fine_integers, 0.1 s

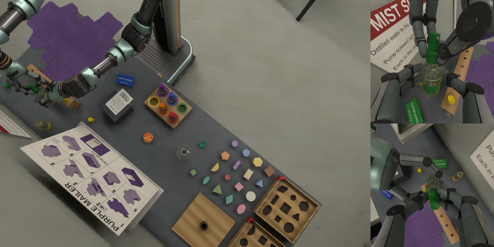R 691 18 262, 10 40 -91, 88 -46 -10, 12, tips 0 -14 144, 12 17 146, -12 14 146. L 696 42 222, 53 -66 -54, -85 -44 -30, 31, tips 0 24 145, 12 -24 146, -12 -24 146. Base. Camera 560 700 1303, -13 -10 -99, -63 78 0
69082,1812,26177,-24109,-14321,-4324,1228,0,-1408,14444,1151,1688,14605,-1152,1371,14600,69616,4190,22242,20697,-15023,13445,3079,0,2404,14493,1151,-2388,14605,-1152,-2382,14610,0,0,0

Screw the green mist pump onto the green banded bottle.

69164,1888,26254,-25928,-9569,-3462,0,0,1292,12844,1151,-712,13505,-1151,-829,13500,69613,4219,22240,20703,-15017,13452,1536,0,-658,13065,1151,-75,13752,-1151,-1,13766,-1,10,5
